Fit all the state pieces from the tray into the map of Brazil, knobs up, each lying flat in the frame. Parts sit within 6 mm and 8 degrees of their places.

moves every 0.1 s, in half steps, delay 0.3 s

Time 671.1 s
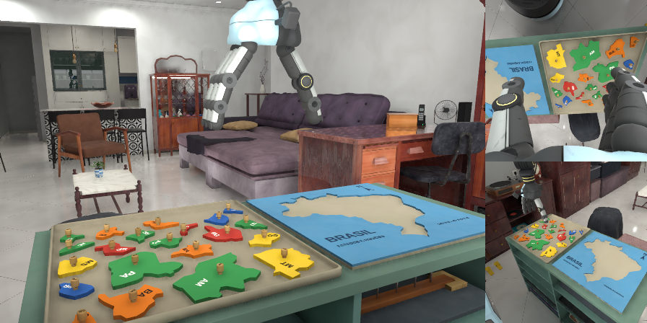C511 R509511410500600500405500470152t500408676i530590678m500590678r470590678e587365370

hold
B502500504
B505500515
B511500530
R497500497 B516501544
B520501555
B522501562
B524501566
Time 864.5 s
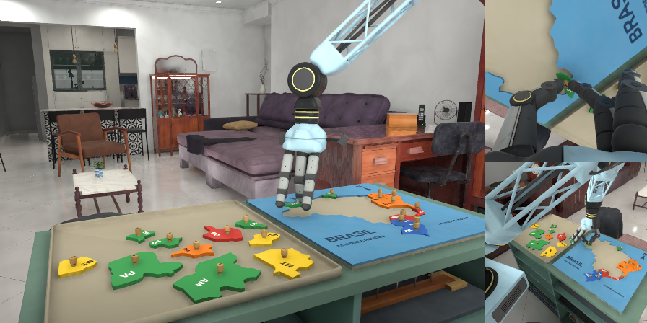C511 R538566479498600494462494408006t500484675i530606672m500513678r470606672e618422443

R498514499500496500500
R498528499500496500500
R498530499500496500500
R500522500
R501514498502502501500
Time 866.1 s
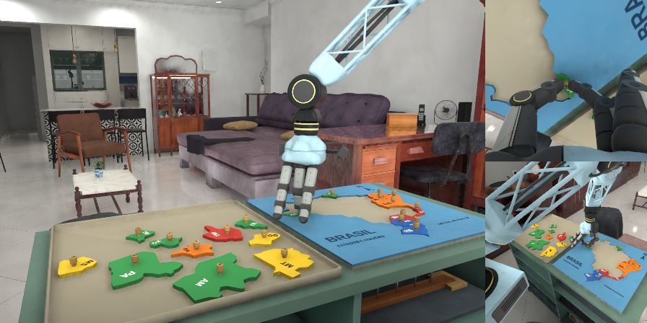C511 R537573478497600495458494410007t500483675i530604673m500513678r470607671e615425444

Rt500499500m500501500
Rt500497500m500503500
Rt500494500i500507495m500506500r500507496
Rr500507495
Rt500497500i500513490r500513490
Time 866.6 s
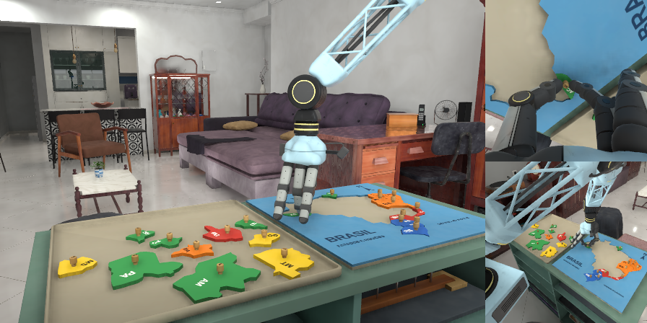C511 R537573478497600495458494410011t500481676i530605672m500515678r470605672e615425444

R500496500i500511492r500514489
R500484500r500511491
R500470500500502500500i500513489r500507494
R497462497500510500500i500509492
R493464496500518500500i500505496
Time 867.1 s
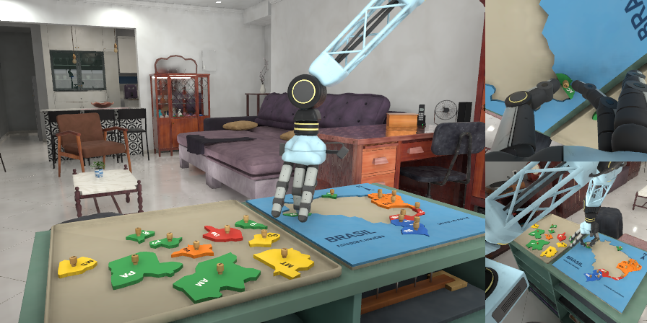C511 R537572478497600495458494410021t500476676i530615665m500521678r470621660e615424444

R484474491500528500500i500505496r500501499e489478488
R477484487498534499500e478482491
R471492480498536499500e468484490
R467498479500538500500e461484490
R467500479500538500500i500502498e459484489
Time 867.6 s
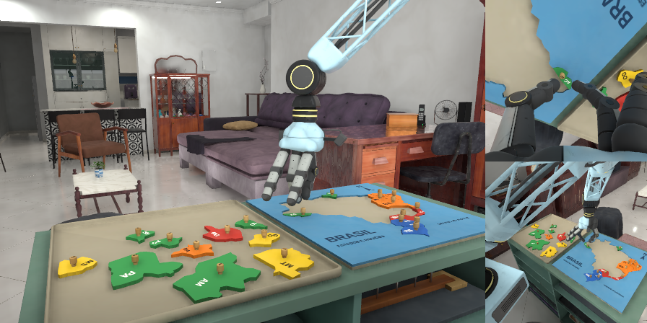C511 R535564476496600495441494420021t500476676i530623659m500521678r470624657e613417440

R469500480500536500500e459484489
R469500478500536500500e462484488
R467500479500536500500i500503497e460484487
R467498479500538500500e456484486
R467500479500538500500e457486484
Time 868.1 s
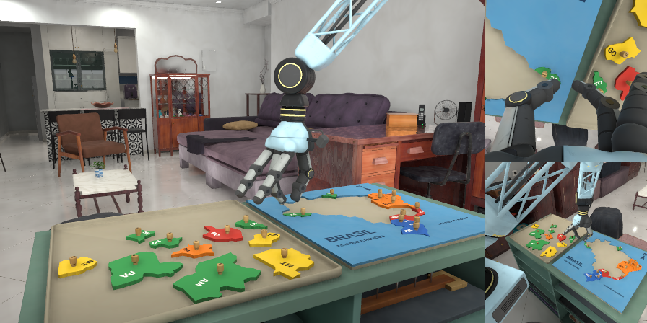C511 R527564471495600496419494442021t500476676i530623659m500521678r470624657e605414438

R467500479500536500500e457486484
R467498479500536500500e457486482
R467498479500536500500e457486482
R467500477500536500500e455488482
R469500480500536500500e456488480
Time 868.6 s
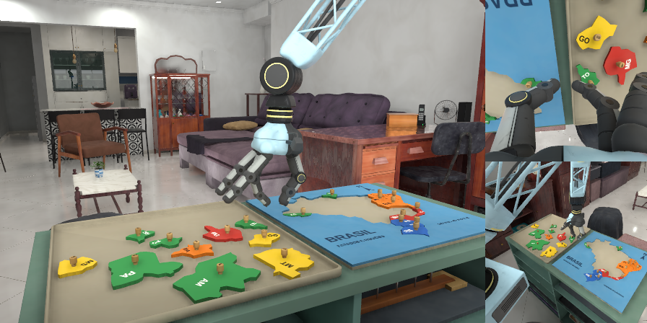C511 R518564466495600498404494474021t500476676i530623659m500521678r470624657e593410434

R467500479500538500500e455488477
R467500479500536500500e455488477
R467500477500536500500e457490478
R467500479500536500500e457490478
R469498480500536500500e455490476
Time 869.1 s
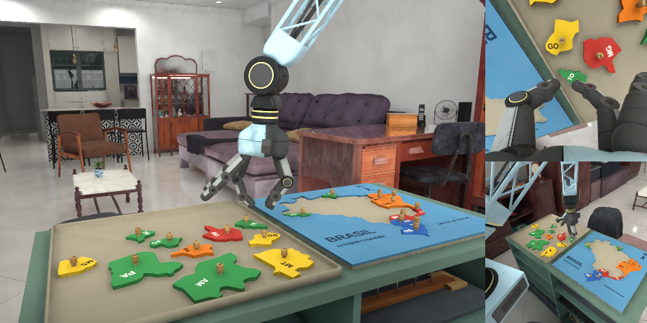C511 R508564460495600500401495512021t500476676i530623659m500521678r470624657e579406428

R467498479500536500500e456490474
R467500479502538501500e456494474
R467504479500538500500e455496476
R467508477500536500500e453500475
R471512480500534500500
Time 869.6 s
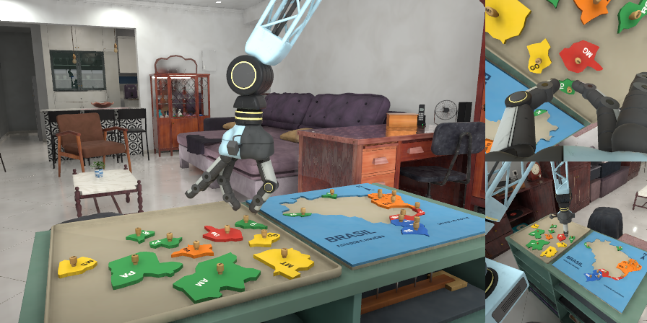C511 R499564454495600502411494545021t500476676i530623659m500521678r470624657e567403421

R476512484500534500500
R483512488500528500500
R488510492500520500500
R495506496500512500500
hold
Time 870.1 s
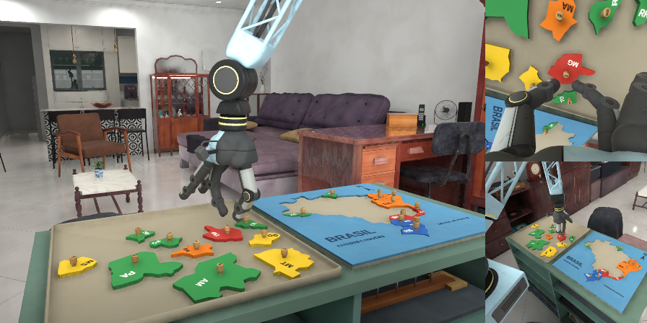C511 R492567450496600503430495571021t500476676i530623659m500521678r470624657e556404416

hold
hold
R500512500
R501524498
R501528498
R500522500
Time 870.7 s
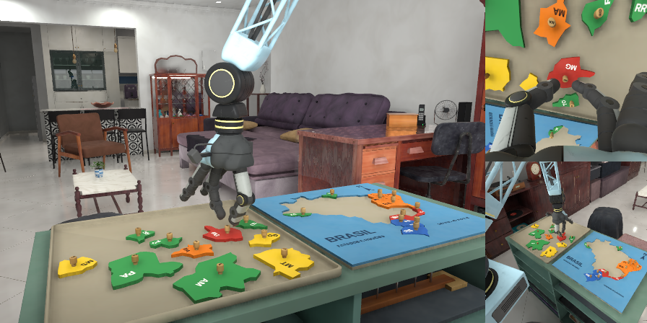C511 R491567449496600503434495575021t500476676i530623659m500521678r470624657e554405415

hold
R498504499
hold
hold
Rt500501500i500502498m500498500
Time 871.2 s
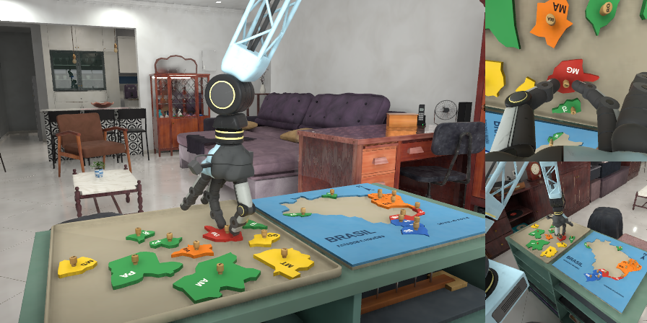C511 R491573449496600503434495575021t500476676i530623659m500521678r470624657e551408416

Rt500505500m500495500
hold
Rt500505500m500495500
Rt500505500m500495500
Rt500502500m500499500
Rt500503499i500502498m500495498r500499501
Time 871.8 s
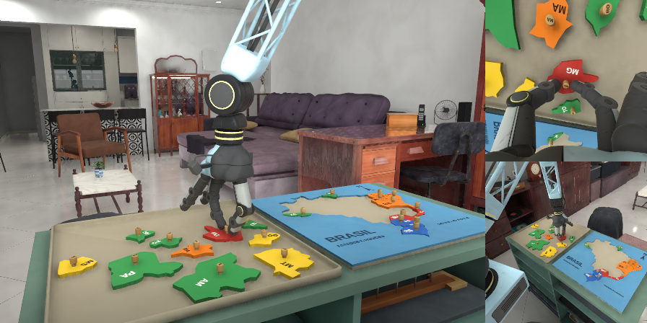C511 R491573449496600503434495575013t500480676i530622660m500517678r470624657e551408416

Rt500507497i500499501m500488495r500493506
Rt500510495i500495504m500482492
Rt500510496i500492506m500484493r500492506
R500496500t500510496i500491506m500484493r500492506
R500484500i500492506r500492506
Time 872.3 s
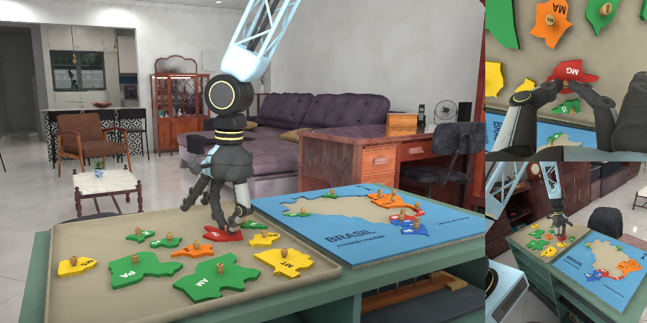C511 R491573449496600503434495575007t500483675i530620661m500514678r470621660e551408416

R502470501i500492505r500492505
R510458501500494500500i500492505r500492505
R523456507500486500500i500496503r500492505
R549466517500476500500i500495503r500492505
R571480526500468500500i500497502r500492505
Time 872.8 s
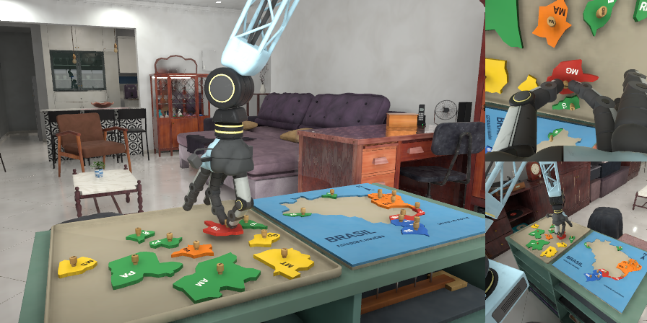C511 R491569449496600503433495574006t500484675i530607670m500513677r470609669e553406415

R592490533500466500500i500502499r500494503e586488533
R601496533498466499500
R604500535498464499500
R604500537500464500500r500498501
R604500537500466500500
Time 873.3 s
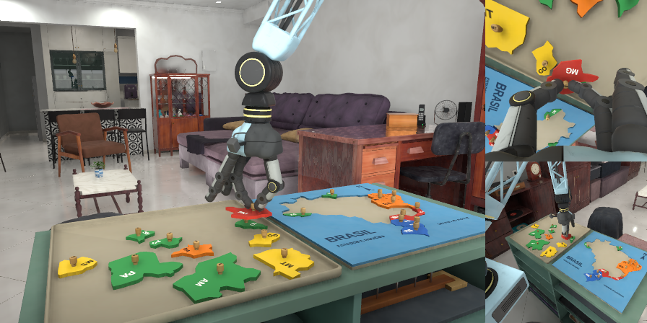C511 R508562455495600503416494555006t500484675i530601674m500513677r470598675e569399418

R604500535498466499500
R604500537498466499500
R604500537501466498500
R603500534501466498500e595510511
R603500534500464500500e601514511
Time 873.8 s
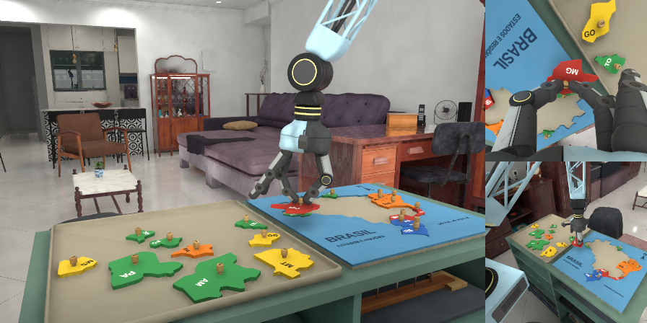C511 R536562464494600501403494524006t500484675i530606672m500513677r470596676e593399425

R604500537500464500500e598514508
R604500537500466500500
R602500536500466500500
R604502535501466498500
R602504536501466498500
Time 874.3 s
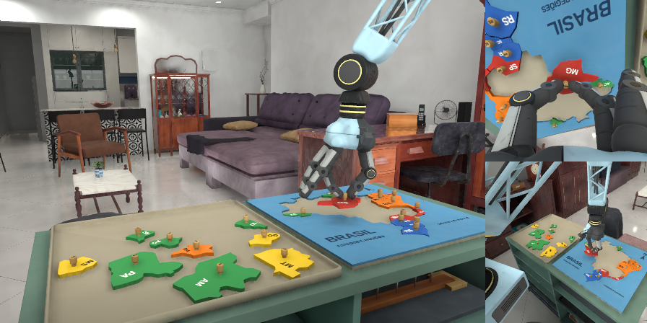C511 R567562475495600499401494488006t500484675i530606672m500513677r470596676e625402428

R600508535500464500500
R593512531500466500500e581534496
R580514527500468500500e568534496
R555512519501472498500e547526498
R536510513501480498500e527518500
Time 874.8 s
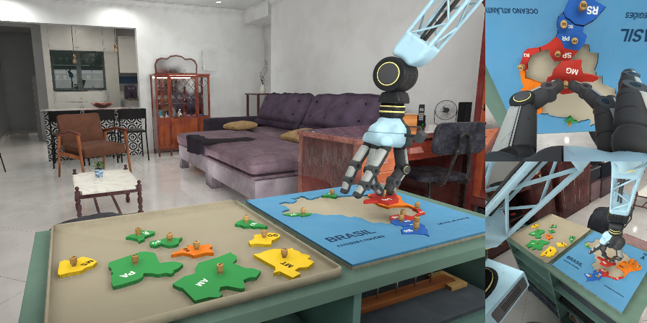C511 R592563483495600497409494459006t500484675i530606672m500513677r470596676e643407427

R517506507
R504502501500498500500
hold
hold
R499516497
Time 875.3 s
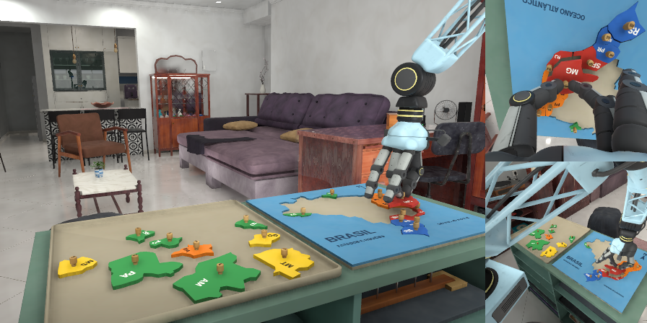C511 R603566487496600497418495443006t500484675i530606672m500513677r470596676e656413427

R499530496497500501500
R499530497
R500522500
R500514500
R500508500
R502504501500496500500
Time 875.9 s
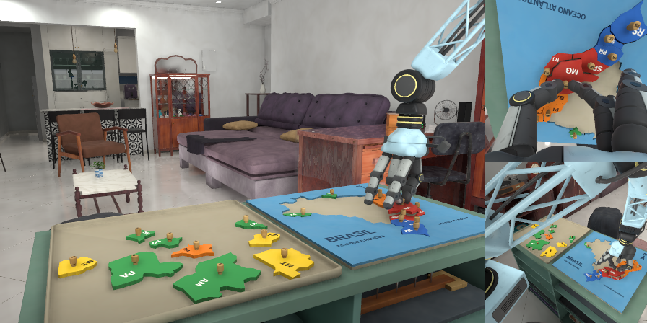C511 R603571487495600495418493443006t500484675i530606672m500513677r470596676e656417429

R502502501
R502500501500498500500
hold
R500500500
hold
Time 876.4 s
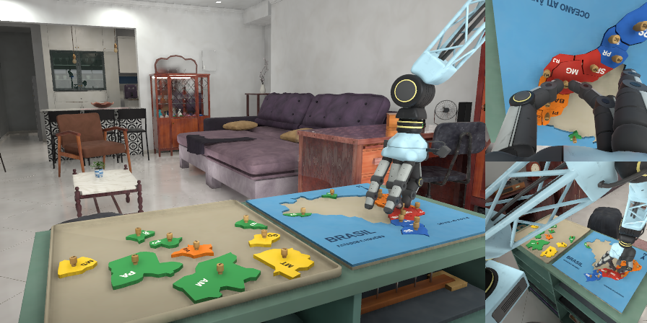C511 R603573487495600495419493442006t500484675i530606672m500513677r470596676e656418430

Rt500508497m500488495
Rt500503499i500501500m500496499
Rt500499500m500501500
hold
Rt500499500i500500501
Rt500499500i500498502m500501500
Rt500497500i500499501m500503500
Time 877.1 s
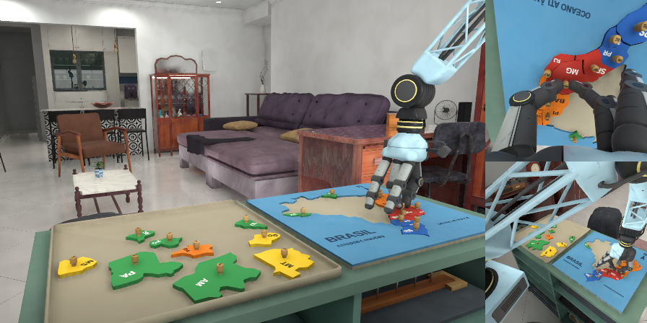C511 R603573487495600495419493442009t500483675i530606672m500515678r470596676e656418430

Rt500495500m500504500
Rt500495500
Rm500501500
R500498500t500497500
R500486500
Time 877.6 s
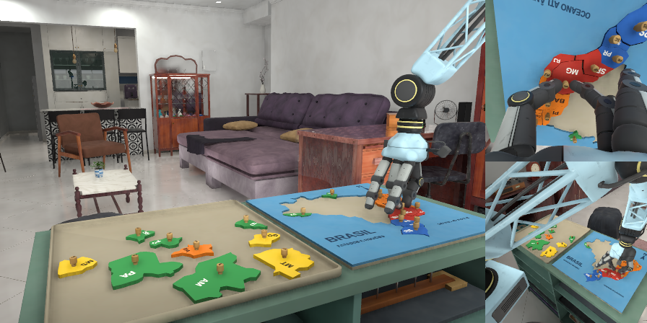C511 R603573487495600495419493442014t500480675i530605672m500517678r470596676e656418430

R498470499t500499500i500506496m500501500r500507497
R491462495500508500500t500501500i500508495m500502500r500516491
R478464491500518500500i500513490r500517490
R452472481500528500500i500509493r500514491
R426482469500536500500i500509493r500512491
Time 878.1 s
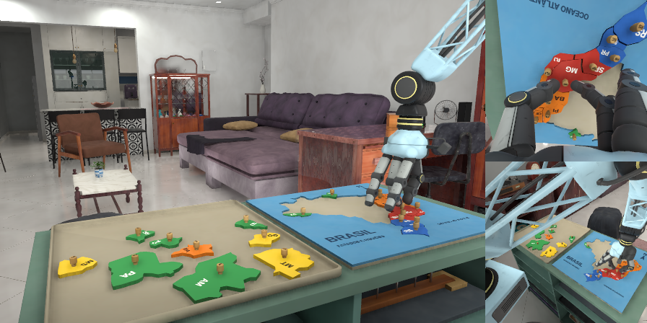C511 R603569487495600495419494442019t500476675i530606671m500519678r470600675e655415427

R408492461500538500500t500500501i500510492r500509492e429468505
R399498456500538500500
R397500455500538500500r500508493
R396498457500536500500r500507494
R397498455500536500500
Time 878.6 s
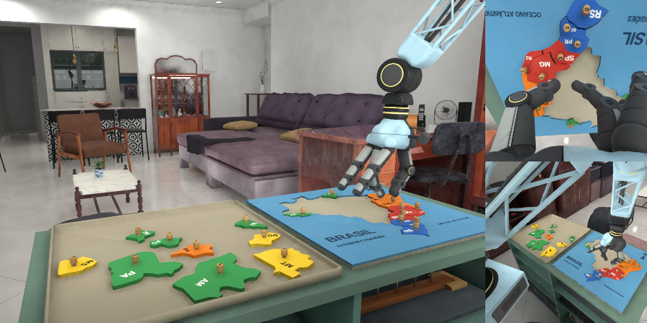C511 R588564480494600497406494465020t500477675i530620661m500520678r470618663e643407427

R397500455500538500500r500503497
R395500455500538500500r500503497
R394498457499536502500e405488489
R398498458499536502500r500504496e408490486
R402500457500536500500e405490481
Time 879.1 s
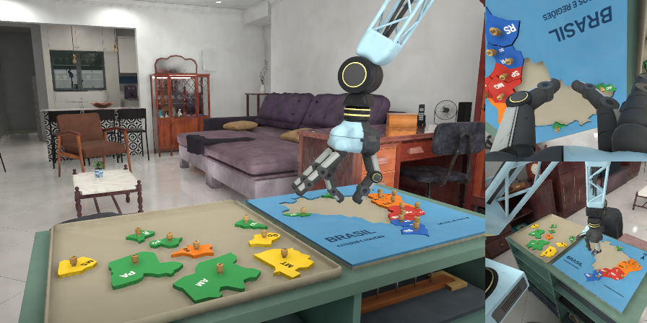C511 R557564468494600500400494504020t500477676i530624657m500520678r470622659e610399427

R400500456500536500500e402492478
R400500456500536500500e403494474
R400498458500536500500e405498470
R396500457500536500500e406500466
R395500455502536501500e407502463
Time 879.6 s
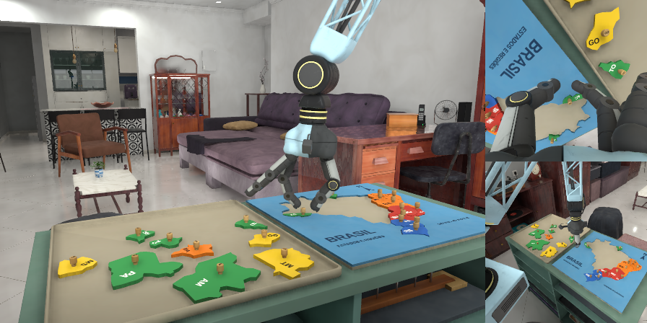C511 R530564456494600501407494537020t500477676i530624657m500520678r470622659e584397421

R395500455502536501500e408504459
R397498455500538500500
R397498455500538500500
R397500455500536500500
R397500455500536500500
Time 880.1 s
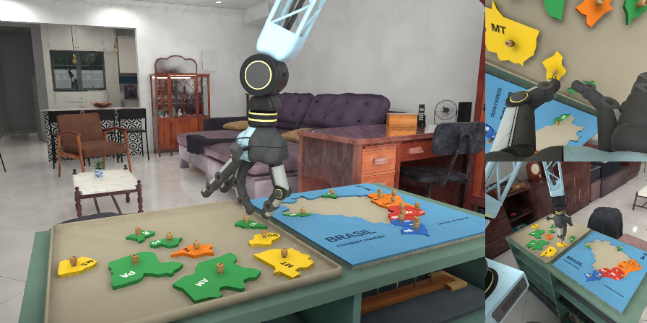C511 R505564446495600504423494564020t500477676i530624657m500520678r470622659e564397413

R396500457502538501500
R395500455502538501500
R395500455500536500500
R396498457499536502500e435528459
R396500457501536503500e438532458
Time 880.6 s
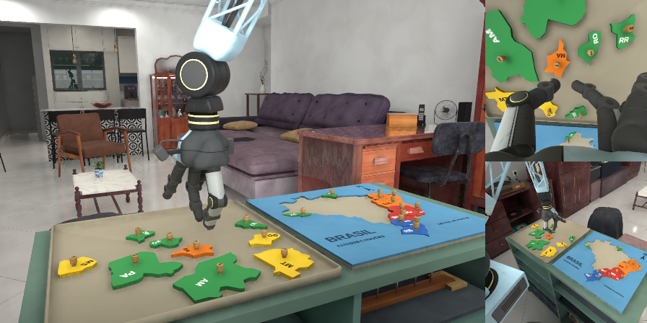C511 R477564434497600505451495587020t500477676i530624657m500520678r470622659e541401401

R397500455502536501500
R397504455500538500500
R396506457500538500500
R406510460501536503500
R417514464501534503500
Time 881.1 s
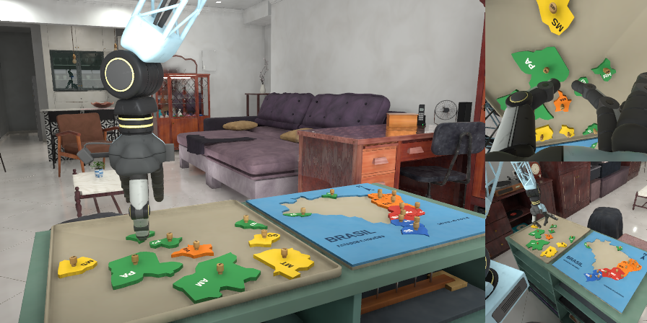C511 R449564422499600505483495598020t500477676i530624657m500520678r470622659e523410388

R439512475500530500500
R459510483500522500500
R480506492501512503500
hold
hold
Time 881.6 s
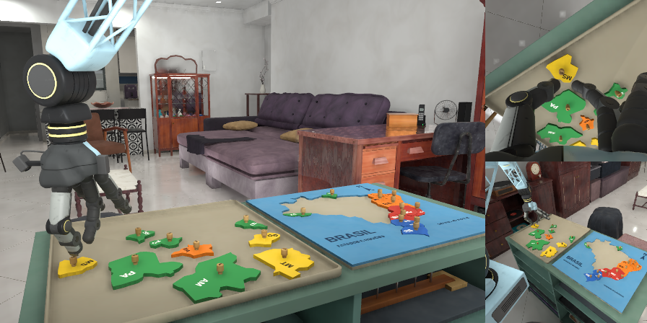C511 R425567412502600505517495598020t500477676i530624657m500520678r470622659e508423377

R501500503500500500500
hold
hold
R502510501
R502522501
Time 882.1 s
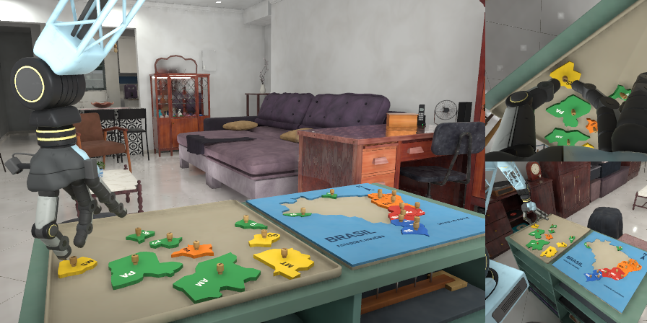C511 R423567411501600506522494597020t500477676i530624657m500520678r470622659e506424376

R500528500
R499522502
R500514500
hold
R500500500
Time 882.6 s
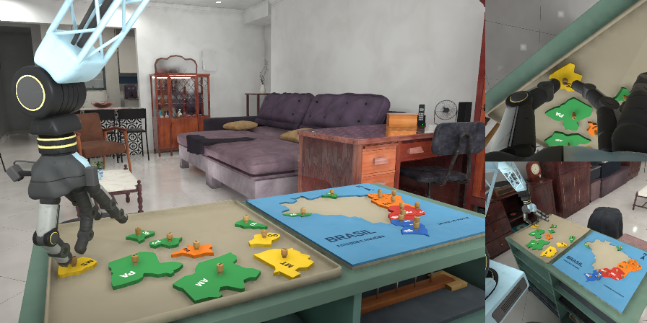C511 R423571411501600505522494597020t500477676i530624657m500520678r470622659e505427376

hold
Rt500501500r500503497
Rt500505500m500496500
hold
Rt500505500m500496500r500503497
Rt500505500m500496500
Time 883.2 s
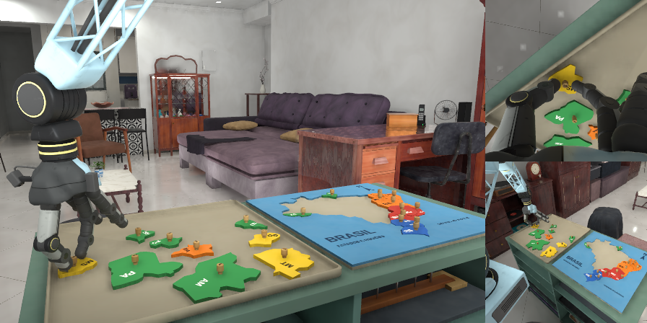C511 R423573411501600506522494597018t500478676i530624657m500520678r470622660e504428376

Rm500496500
Rt500503499m500496499r500503497
Rt500507497i500497503m500489496r500500499
Rt500511495i500492506m500483493r500496503
R500488500i500491508m500484493r500494505
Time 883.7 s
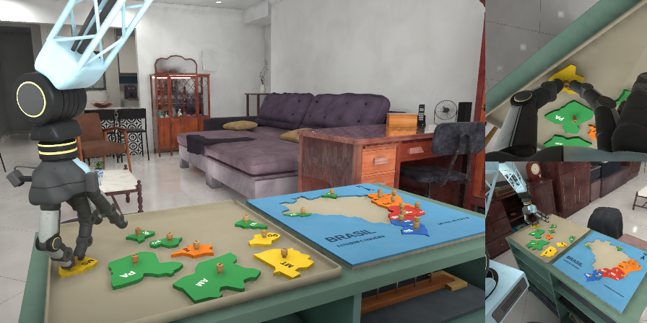C511 R423573411501600506522494597009t500483676i530624657m500516678r470620661e504428376

R502472501t500511496i500492506m500483493r500495504
R508458502500494500500i500492506r500496503
R515454507500486500500i500492505e526464512
R533462515500476500500i500492505r500497502
R558476522498468499500i500492505
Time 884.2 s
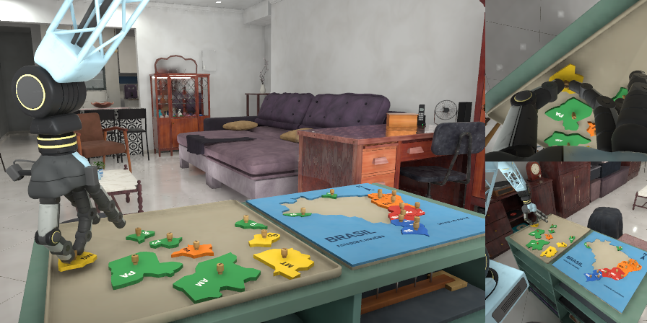C511 R423568411501600506520494598006t500485676i530613666m500514678r470612668e506424376

R575488528498464499500i500492505m500484493
R584496533500464500500i500493504r500499501
R588500534500464500500
R588500534499462497500
R588498534499462497500t500510496i500498501
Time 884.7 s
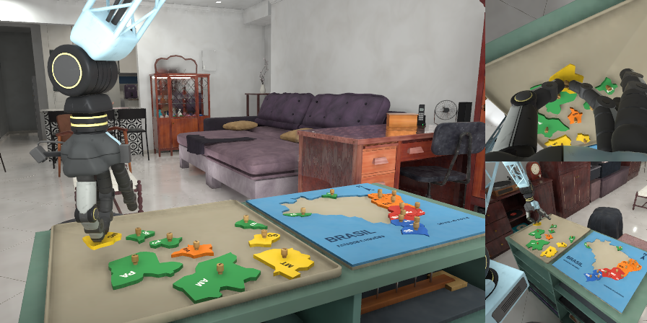C511 R436562416499600505495494600006t500485676i530602673m500514678r470608670e515415382

R586500533500464500500
R588500534500464500500e561474546
R588498534498464499500
R587500536499464497500
R585500535501464498500
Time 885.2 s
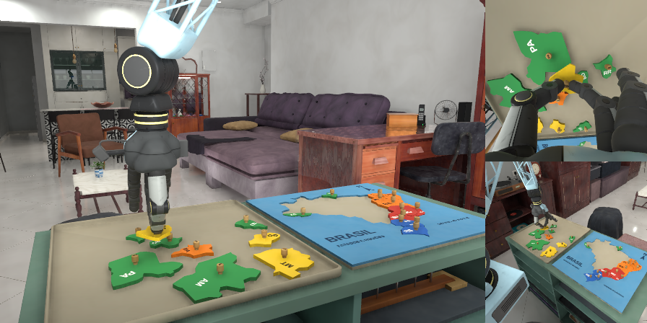C511 R460562425497600505461494592006t500485676i530599675m500514678r470606672e529405392

R586500533500464500500
R588500534498464499500
R588498534498462499500
R586500533500462500500
R588500534501464498500
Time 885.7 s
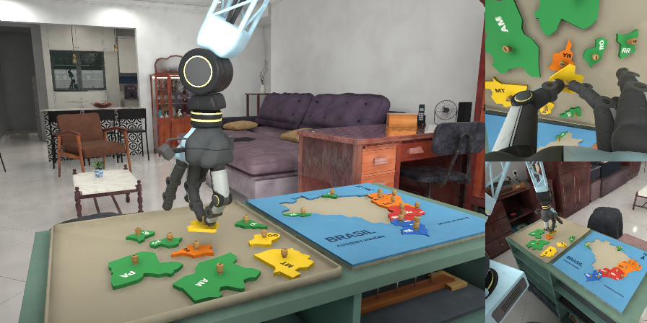C511 R483562434496600504432494573006t500485676i530598675m500514678r470606672e546399403

R585500535499464497500e575494540
R585500535498464499500e582496540
R587500536500464500500e583498536
R588500534500464500500e582498532
R586500533498464499500
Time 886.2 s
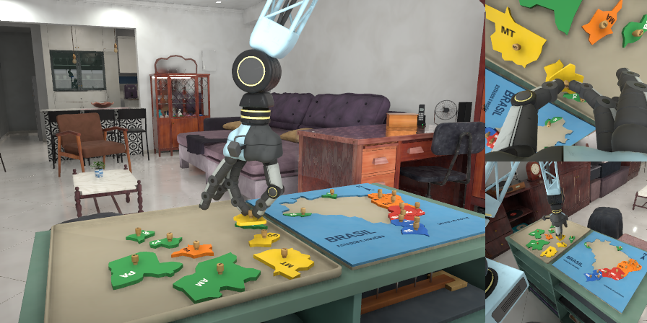C511 R506562443495600502411495545006t500485676i530598675m500514678r470606672e565396413

R588500534498464499500
R588500534500464500500
R586500533500464500500
R586500533501464498500
R587500536501462498500
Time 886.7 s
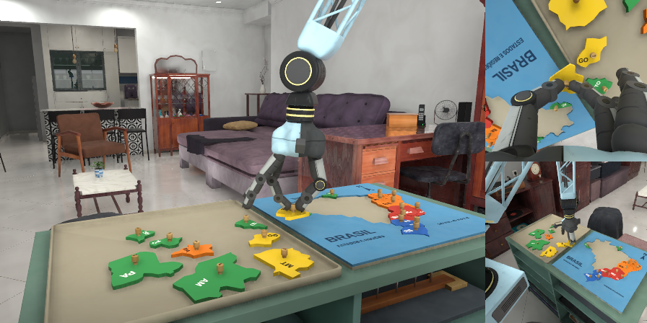C511 R532562453494600500401494509006t500485676i530598675m500514678r470606672e592396422

R586500533500462500500e594514515
R588500534498464499500
R588500534498464499500
R584504533500464500500
R584508533500464500500
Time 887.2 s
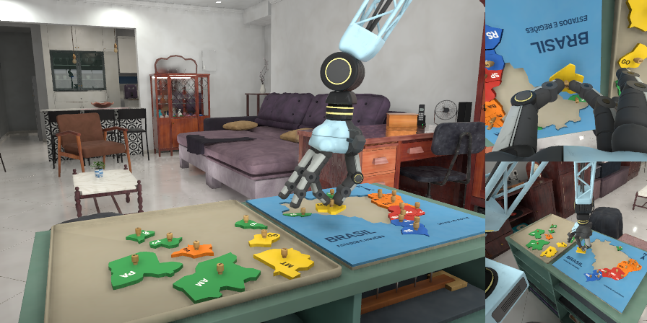C511 R556562462495600498404494474006t500485676i530598675m500514678r470606672e616399426

R580512531500464500500
R569514528500464500500
R550514520501470498500
R533510515501478498500e534518504
R517506505500488500500
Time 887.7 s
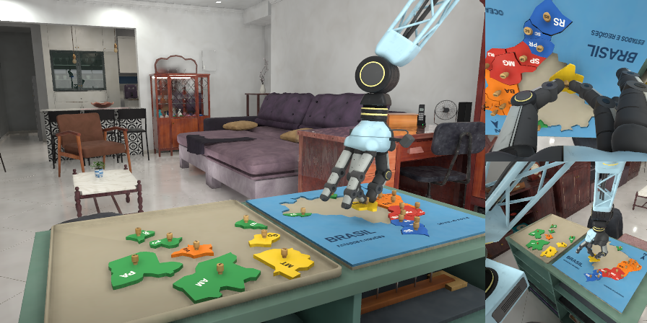C511 R576564470495600496416494446006t500485676i530598675m500514678r470606672e633403427

hold
hold
hold
R501504498500508500500
R502508494499514502500
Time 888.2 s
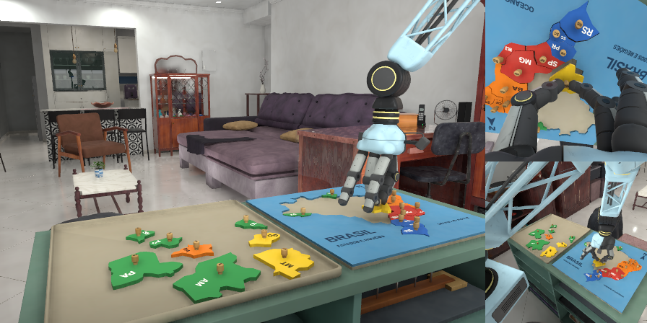C511 R582566472496600496425494434006t500485676i530598675m500514678r470606672e642408428

R500516494499510502500
R501522496
R500524500
R500522500
R501514498
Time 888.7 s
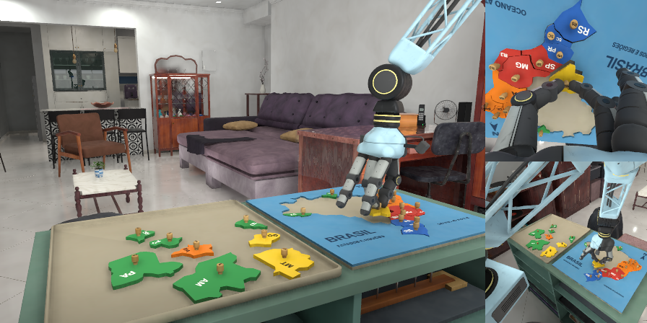C511 R582568471495600496420493440006t500485676i530598675m500514678r470606672e641408429

R501506498
R499502496
R500502494
hold
hold
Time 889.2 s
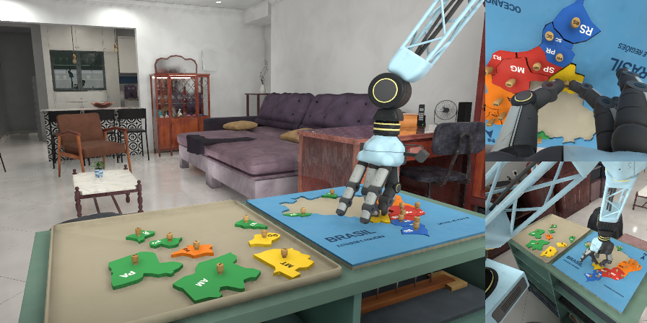C511 R582573471495600496421493440006t500485676i530598675m500514678r470606672e640411431

hold
Rt500505498i500499500m500492497
Rt500499500i500501500m500499500r500501500
Ri500501500m500501500
hold
Rt500499500i500499500m500501500r500500501
Rr500498502
